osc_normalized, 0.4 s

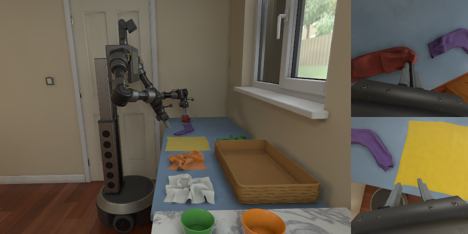R 388 -300 897, 40 16 -90, 39 -92 0, 42. L 531 203 873, 5 -31 -95, -44 -86 26, 4. Base. Camera 431 -1753 1299, 1 98 -22, 100 -1 -2

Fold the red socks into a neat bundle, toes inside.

[0.000, 0.000, 0.000, 0.000, 0.000, 0.000, 0.24, -0.097, -0.155, -0.029, -0.165, 0.102, -0.231, 0.99, 0.000, 0.000, 0.000]
